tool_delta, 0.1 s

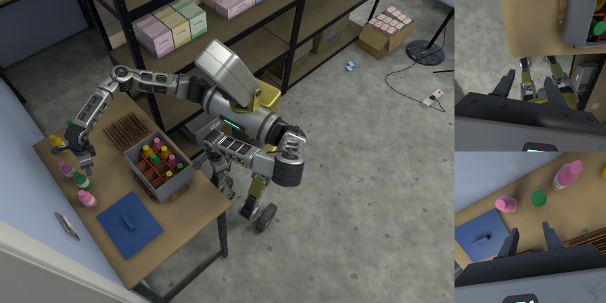R -587 1120 623, -18 98 -10, -50 0 87, 48. L -59 1105 598, 0 100 0, -44 0 90, 60. Base. Camera 1295, -1 85 53, 100 2 0

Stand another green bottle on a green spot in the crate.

R538522514499501506500 L500500500 B500500500
